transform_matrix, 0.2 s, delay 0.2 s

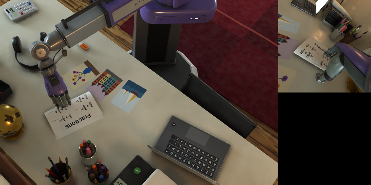R 465 -472 69, -6 2 -100, 90 42 -4, 70, tips 15 5 122, 21 90 123, 4 90 123, -12 90 119, -28 91 104. Camera 1167 -239 1264, -51 6 -86, 6 100 3
matrix: -0.423 0.904 -0.058 0.465 0.905 0.424 0.021 -0.472 0.044 -0.044 -0.998 0.069; gripper: 0.070; thumb: 0.015 0.005 0.122; index: 0.021 0.090 0.123; middle: 0.004 0.090 0.123; ring: -0.012 0.090 0.119; little: -0.028 0.091 0.104

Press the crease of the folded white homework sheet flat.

matrix: -0.421 0.901 -0.107 0.461 0.907 0.421 -0.019 -0.475 0.028 -0.105 -0.994 0.075; thumb: 0.015 0.004 0.123; index: 0.021 0.089 0.123; little: -0.028 0.091 0.103
